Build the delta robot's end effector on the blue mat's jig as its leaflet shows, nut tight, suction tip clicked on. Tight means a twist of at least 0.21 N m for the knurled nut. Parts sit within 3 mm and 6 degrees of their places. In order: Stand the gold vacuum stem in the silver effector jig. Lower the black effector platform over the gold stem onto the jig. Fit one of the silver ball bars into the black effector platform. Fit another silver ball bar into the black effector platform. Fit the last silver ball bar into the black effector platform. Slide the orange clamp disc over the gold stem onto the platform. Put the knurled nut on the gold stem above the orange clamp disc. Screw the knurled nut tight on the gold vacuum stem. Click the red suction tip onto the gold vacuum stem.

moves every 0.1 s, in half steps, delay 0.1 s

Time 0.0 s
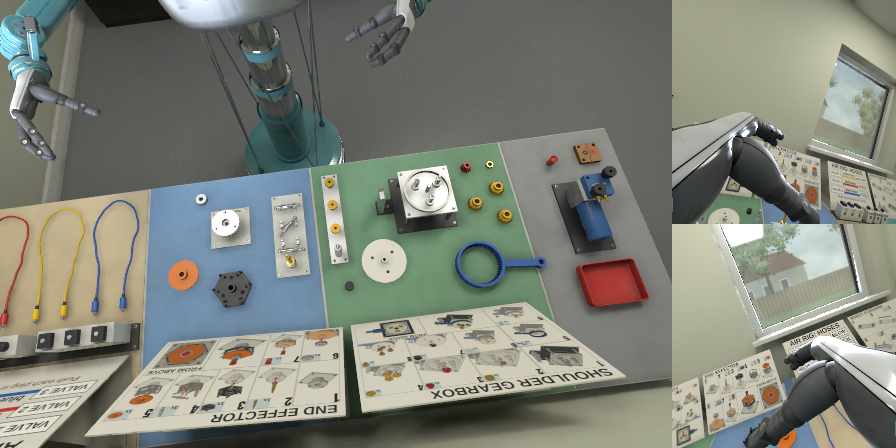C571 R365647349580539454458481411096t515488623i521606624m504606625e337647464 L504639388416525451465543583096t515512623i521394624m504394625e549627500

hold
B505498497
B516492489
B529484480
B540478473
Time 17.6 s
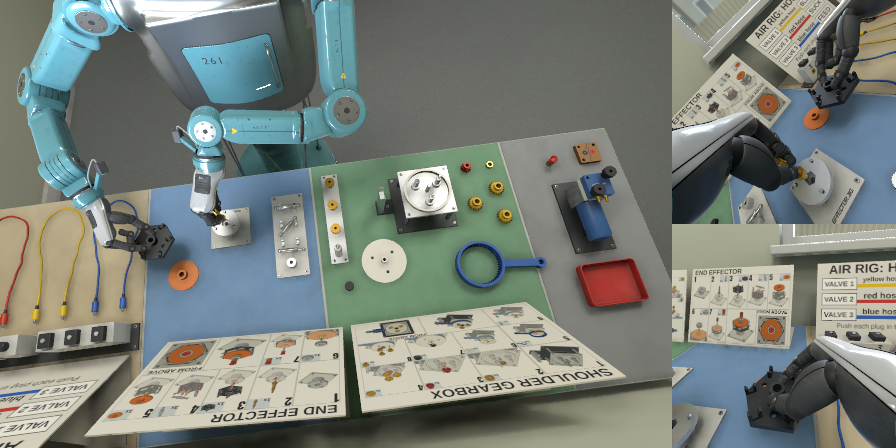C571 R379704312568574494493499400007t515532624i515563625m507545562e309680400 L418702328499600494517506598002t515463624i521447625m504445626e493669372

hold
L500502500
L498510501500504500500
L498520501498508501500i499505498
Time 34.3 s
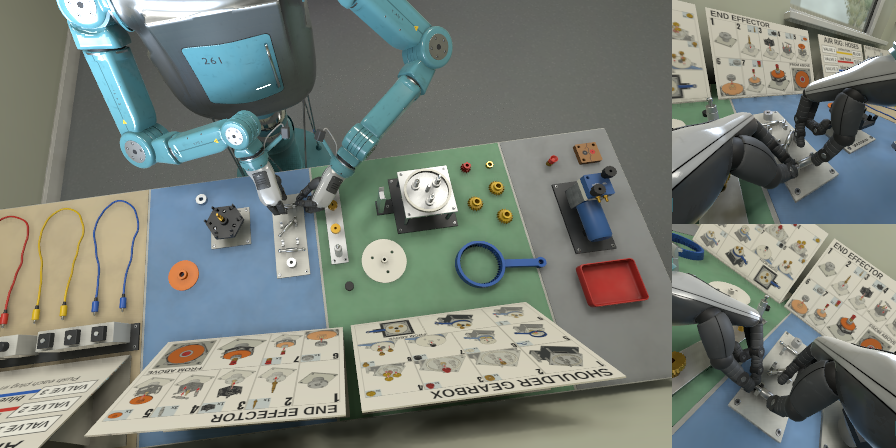C571 R455720341517598503516500401010t515529624i515565625m506543574e373695370 L465722343427568503504500600000t515461624i517449625m506456568e544680424

R502510499
Rt500504500i500497500 L501508502
R499502498t500504500i500496500
Rt500504500
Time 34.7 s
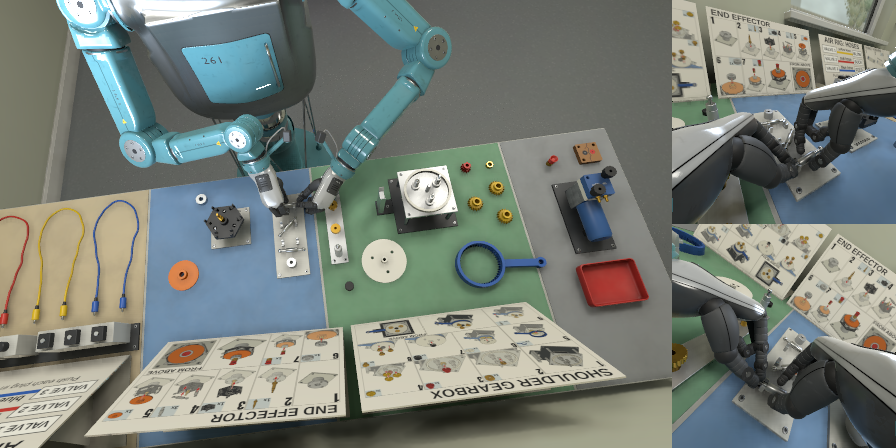C571 R455723341517598503516500401005t515533624i515563625m506543574e372695371 L465723343427568502504501600000t515460624i517448626m506456568e544680424

R500500500t500499500i500496500
Ri501496500
Ri501496500 Li501505498
Rt500501500i500498500
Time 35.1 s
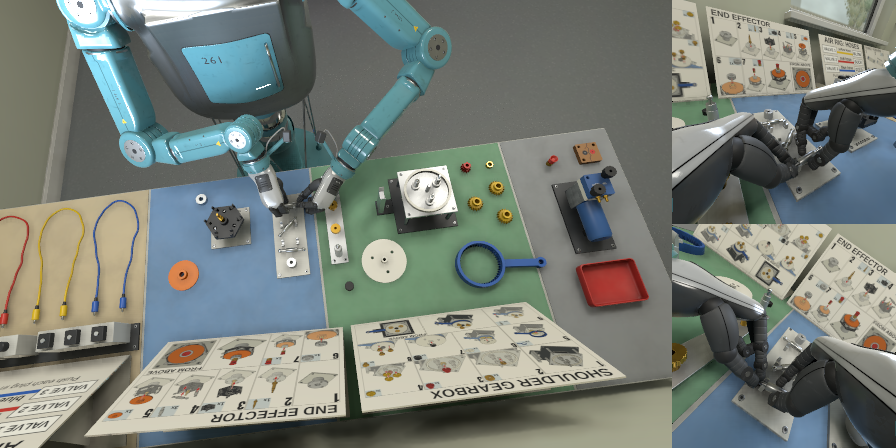C571 R455723341517598503516500401003t515533624i516559625m506543574e372695371 L465723343427568502504501600000t515460624i517448626m506456568e544680424

Rt500505499i500496499m500500499
Rt501509498i501493497m500500497 L499500504
L499494504
R500490500t501509498i502492498m500500497 L505484503t500497499
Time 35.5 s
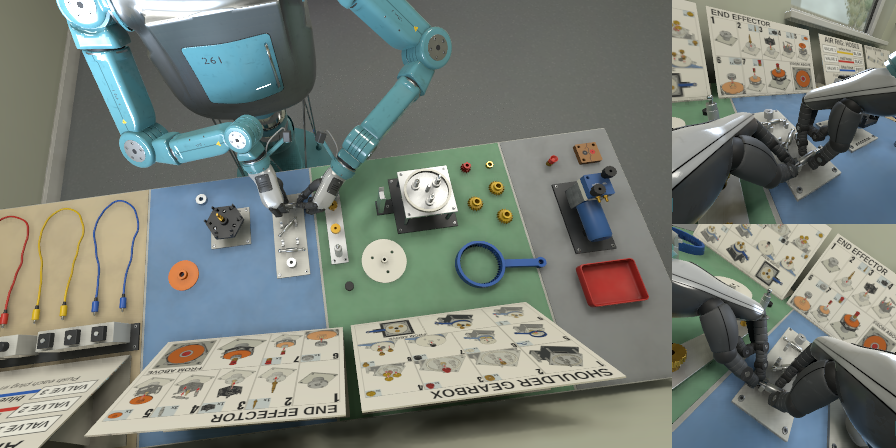C571 R455723341517598503516500401001t515534624i516557625m506543573e372695371 L465723343427568502504500600000t515460624i517448626m506456568e544680424

R500478500i501493498m500500497 L513476503
R500470500m500500497 L519470501i500504499
R500470500i501492497m500500497 L519470501
R500478500 L513478501
